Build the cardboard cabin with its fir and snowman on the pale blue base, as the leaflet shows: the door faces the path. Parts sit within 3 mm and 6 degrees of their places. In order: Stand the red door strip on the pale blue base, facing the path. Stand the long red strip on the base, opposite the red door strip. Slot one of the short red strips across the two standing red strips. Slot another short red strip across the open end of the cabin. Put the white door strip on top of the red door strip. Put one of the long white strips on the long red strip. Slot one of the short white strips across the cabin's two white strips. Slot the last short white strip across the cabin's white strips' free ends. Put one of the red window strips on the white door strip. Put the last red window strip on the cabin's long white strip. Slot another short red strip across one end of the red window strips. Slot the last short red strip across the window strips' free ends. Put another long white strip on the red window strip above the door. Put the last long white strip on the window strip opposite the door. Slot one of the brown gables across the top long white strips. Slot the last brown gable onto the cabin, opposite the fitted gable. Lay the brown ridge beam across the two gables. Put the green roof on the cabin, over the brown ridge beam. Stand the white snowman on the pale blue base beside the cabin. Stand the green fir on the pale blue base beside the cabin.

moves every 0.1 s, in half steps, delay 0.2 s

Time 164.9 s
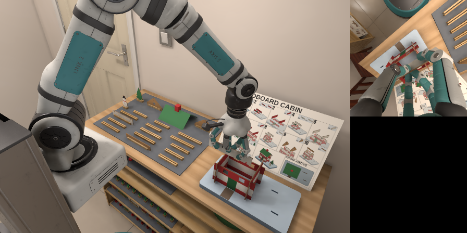C536 R550642391500600500561500579002t500494646i541487647m506509646r493509645l459487647e474514374

R506540494500502498500
R500526498
hold
R496502500
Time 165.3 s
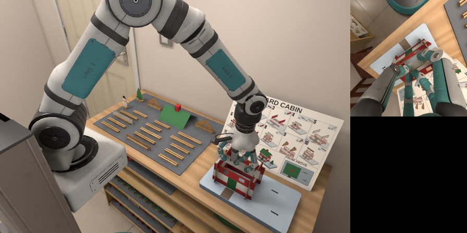C536 R554651389500600500562500578002t500494646i541487647m506509646r493509645l459487647e481518374

hold
hold
hold
hold
hold
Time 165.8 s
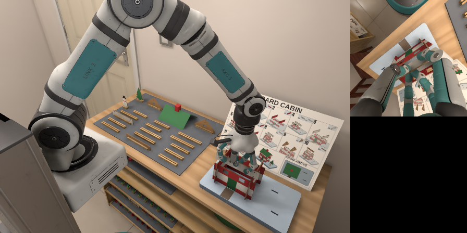C536 R553651389500600500562500578002t500494646i541487647m506509646r493509645l459487647e481518374

R496496500
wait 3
R496502498
R496504498498500500500
R498506500
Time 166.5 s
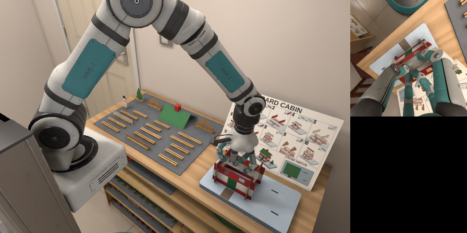C536 R553651389500600500562500578002t500494646i541487647m506509646r493509645l459487647e481518374

R498508500
R498510500
R498512498
R498512498
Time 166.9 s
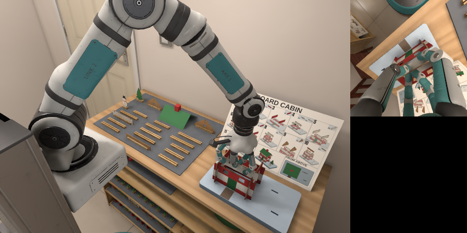C536 R553654389500600499562500578002t500494646i541487647m506509646r493509645l459487647e482519375

R498508498
R498502500
hold
hold
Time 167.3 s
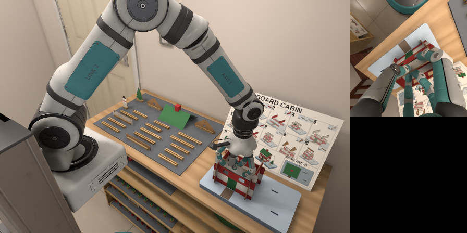C536 R553656389500600499562500578002t500494646i541487647m506509646r493509645l459487647e483520375

hold
R498504498
R498508498
R498506500
hold
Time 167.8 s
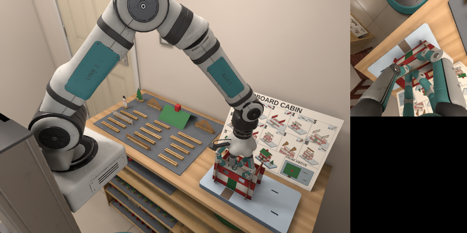C536 R553657389500600499562500578002t500494646i541487647m506509646r493509645l459487647e483521375

hold
hold
Rt500492500m503505500r497505500
hold
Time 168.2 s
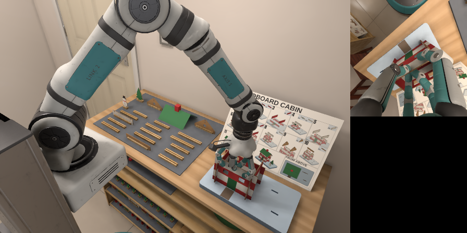C536 R553657389500600499562500578002t500494646i541487647m506509646r493509645l459487647e484521375

Rt500492500m503505500r496505500
Rt500492500m504505500r496505500
Rt500496501m503503501r498503501
Rt500498501m501501501r499501501
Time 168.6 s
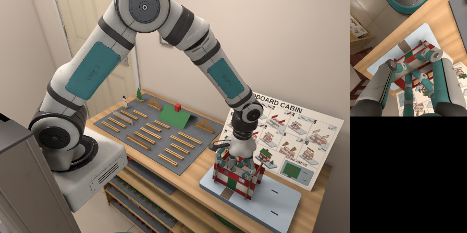C536 R553657389500600499562500578016t500485645i541487647m510514645r490514645l459487647e484521375

hold
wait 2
R498480498
R494460502
R481448513
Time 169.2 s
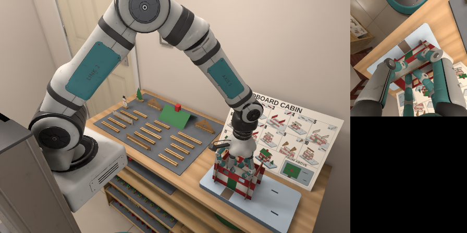C536 R553657389500600499562500578020t500483646i541487647m511515646r489515646l459487647e483520375

R464450528
R443466549
R426486564
R420504572
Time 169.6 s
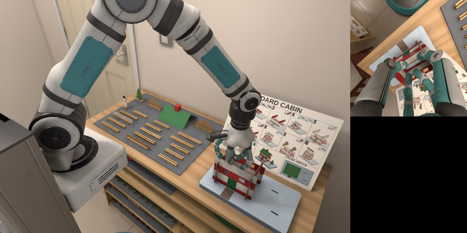C536 R548647393501600499562500578020t500483646i541487647m511515646r489515646l459487647e474514376

R420512572
R420514570
R422514570
R422516570
